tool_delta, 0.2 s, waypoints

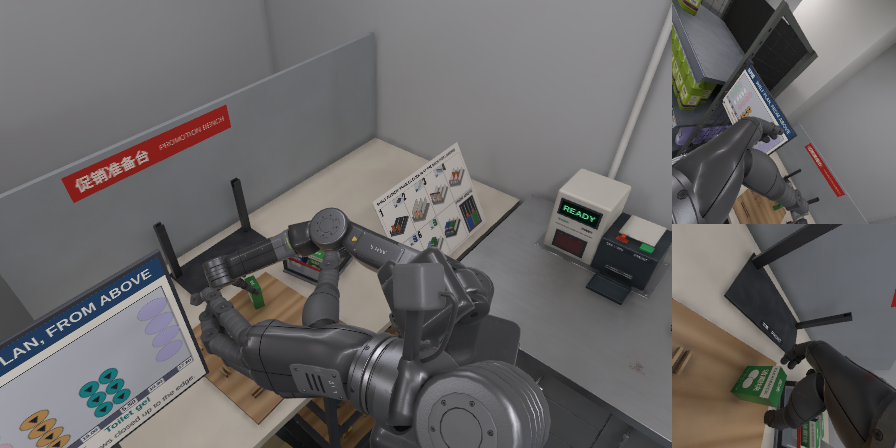R -309 1017 952, 44 86 24, -49 1 87, 73, tips 15 2 124, 24 91 125, 6 91 125, -10 40 66, -22 39 60. L -79 332 309, -27 18 95, 95 -11 29, 96, tips 15 12 123, 21 -106 124, 4 -106 125, -13 -107 122, -28 -104 102. Base. Camera 1999, -4 65 76, 100 6 0

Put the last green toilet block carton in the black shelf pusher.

R505500518500500500499t500500500i500500500m500500500r500501500l500500500 L500501500500500500500t500500500m500500500 B500499500
